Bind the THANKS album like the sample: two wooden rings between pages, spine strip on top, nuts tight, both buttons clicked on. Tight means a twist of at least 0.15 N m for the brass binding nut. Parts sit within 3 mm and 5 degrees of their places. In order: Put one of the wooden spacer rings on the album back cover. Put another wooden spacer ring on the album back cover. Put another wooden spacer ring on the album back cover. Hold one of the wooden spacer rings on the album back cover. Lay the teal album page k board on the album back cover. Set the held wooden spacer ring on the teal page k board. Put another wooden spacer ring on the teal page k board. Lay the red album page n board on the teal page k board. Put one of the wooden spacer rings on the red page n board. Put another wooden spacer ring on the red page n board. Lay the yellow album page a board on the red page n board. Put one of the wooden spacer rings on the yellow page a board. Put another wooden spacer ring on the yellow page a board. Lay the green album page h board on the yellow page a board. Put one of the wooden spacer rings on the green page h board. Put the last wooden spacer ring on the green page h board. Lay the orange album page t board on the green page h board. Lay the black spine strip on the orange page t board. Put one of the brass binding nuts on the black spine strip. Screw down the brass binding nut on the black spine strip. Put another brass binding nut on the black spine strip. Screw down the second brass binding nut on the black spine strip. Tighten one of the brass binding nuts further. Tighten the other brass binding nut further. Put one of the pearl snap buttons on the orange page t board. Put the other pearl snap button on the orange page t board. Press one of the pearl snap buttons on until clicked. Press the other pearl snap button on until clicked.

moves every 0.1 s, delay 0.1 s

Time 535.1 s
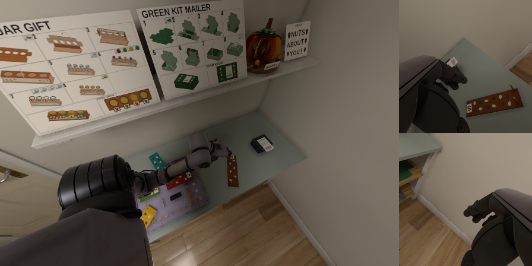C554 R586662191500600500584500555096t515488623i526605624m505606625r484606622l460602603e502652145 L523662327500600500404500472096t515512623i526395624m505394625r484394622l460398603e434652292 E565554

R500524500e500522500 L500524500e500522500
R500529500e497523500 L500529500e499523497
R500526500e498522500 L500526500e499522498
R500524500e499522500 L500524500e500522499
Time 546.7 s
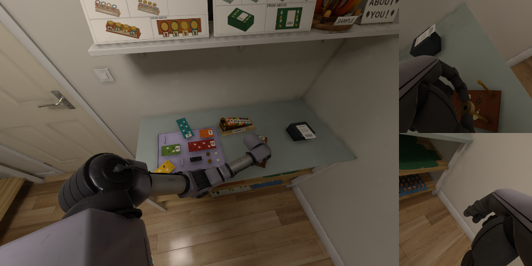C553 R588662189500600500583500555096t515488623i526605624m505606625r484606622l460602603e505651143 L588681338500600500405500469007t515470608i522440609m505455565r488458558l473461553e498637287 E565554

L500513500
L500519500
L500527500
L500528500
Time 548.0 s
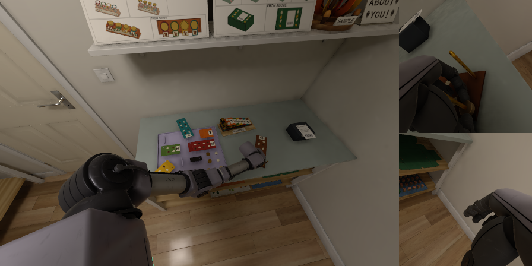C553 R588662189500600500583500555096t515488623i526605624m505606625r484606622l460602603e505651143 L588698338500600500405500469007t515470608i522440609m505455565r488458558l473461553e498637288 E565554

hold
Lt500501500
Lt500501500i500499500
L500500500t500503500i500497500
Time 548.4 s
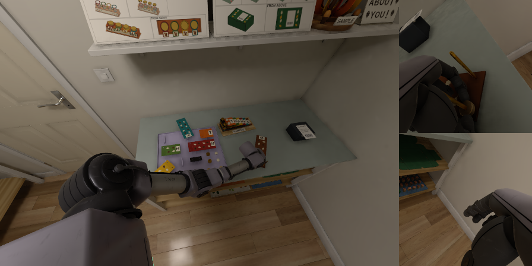C553 R588662189500600500583500555096t515488623i526605624m505606625r484606622l460602603e505651143 L588698338500600500405500469010t515472608i522438610m505455565r488458558l473461553e498637288 E565554

Lt500505500i500494500m500501503r500501502l500501502
Lt500503500m500501505r500501505l500501504
Lt500501500m500500506r500501506l500501505
Lm500500506r500501505l500501504
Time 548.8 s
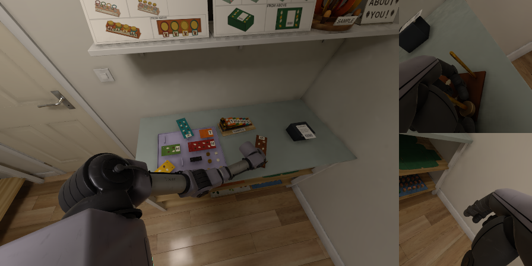C553 R588662189500600500583500555096t515488623i526605624m505606625r484606622l460602603e505651143 L588698338500600500405500469016t515476608i523433610m505457568r489459561l473462555e498637288 E565554

Lr500501504l500500503
L500498500m500500503l500500502
L500492500
L500483500
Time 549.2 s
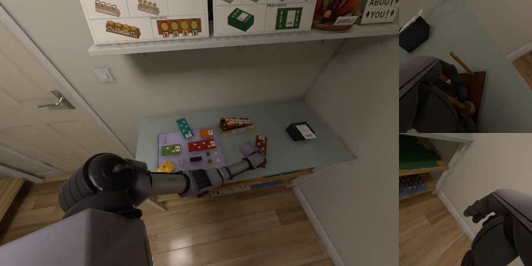C553 R588662189500600500583500555096t515488623i526605624m505606625r484606622l460602603e505651143 L588697338500600500405500469016t515475608i523432610m505456574r489460566l473462559e498637288 E565554

L500469500
L497458499
L482460497500505501500
L465469494500510501500
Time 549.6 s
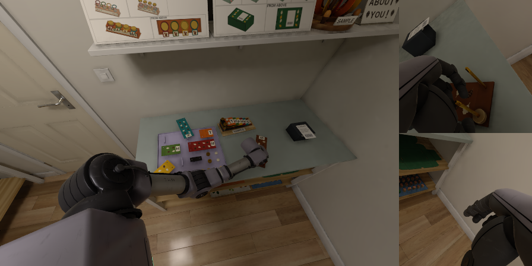C553 R589662189500600500583500555096t515488623i526605624m505606625r484606622l460602603e505651143 L587684338501600500405501469016t515475608i523432610m505456574r489460566l473462560e495639287 E565554

L448481492499515501500
L441489491499517500500
L439493491499518500500
L439496490499518501500
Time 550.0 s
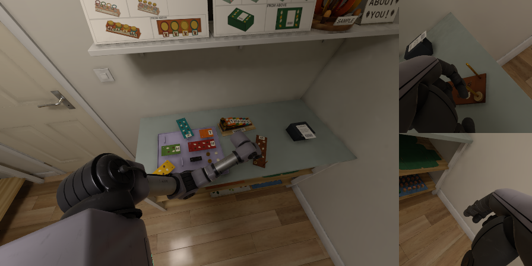C553 R588662189500600500583500555096t515488623i526605624m505606625r484606622l460602603e505651143 L567676334501600501401501489016t515475608i523432610m505456574r489460566l473462560e475648289 E565554

L438500490499518501500
L438505490499518501500
L440513490499517500500
L442519490499517500500
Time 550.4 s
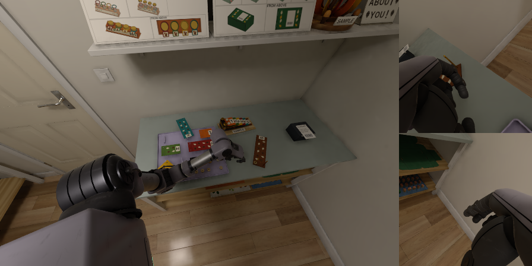C553 R588662189500600500583500555096t515488623i526605624m505606625r484606622l460602603e505651143 L542677330500600501401500514016t515475608i523432610m505456574r489460566l473462560e448650298 E565554

L443523490499517500500
L445523491499516500500
L457522494499512500500
L470519496499508501500
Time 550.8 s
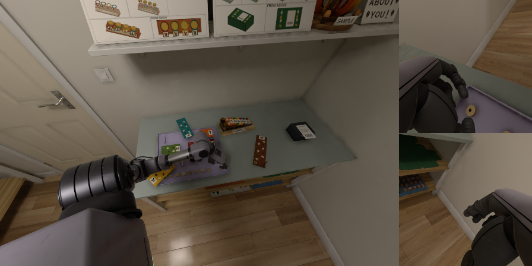C553 R588662189500600500583500555096t515488623i526605624m505606625r484606622l460602603e505651143 L520685326500600501407500536016t515475608i523432610m505456574r489460566l473462560e422641306 E565554

L486512498500504500500
L496505500500502500500
L500501500
hold
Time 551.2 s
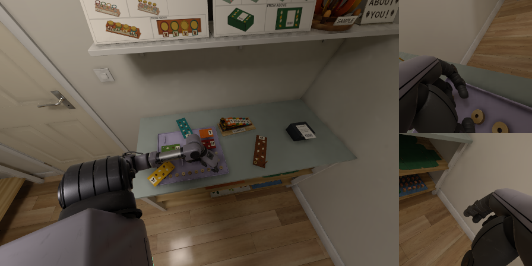C553 R588662189500600500583500555096t515488623i526605624m505606625r484606622l460602603e505651143 L514689325500600500409500541016t515475608i523432610m505456574r489460566l473462560e418639307 E565554

L500501500
L500512501
L500522501
L500522500
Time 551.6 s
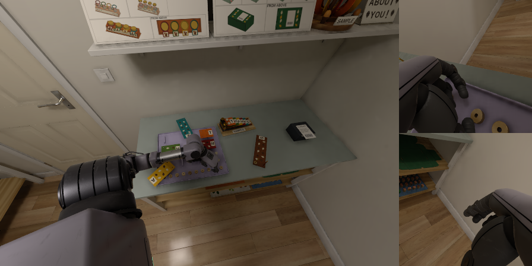C553 R588662189500600500583500555096t515488623i526605624m505606625r484606622l460602603e505651143 L514693325500600500409500541016t515475608i523432610m505456574r489460566l473462560e420641305 E565554

L500515500
L500508501
hold
hold
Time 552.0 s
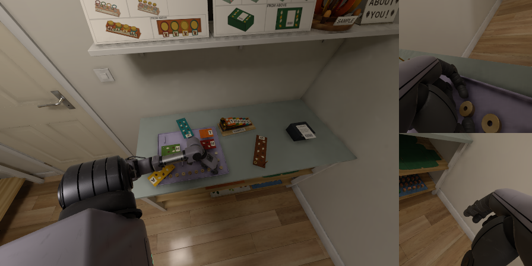C553 R588662189500600500583500555096t515488623i526605624m505606625r484606622l460602603e505651143 L514698325500600500409500541016t515475608i523432609m505456574r489460566l473462560e421643302 E565554

hold
Lt501497500i500503500
Lt500495500i499505500
hold
Lt500497500i500505500
Li499505500
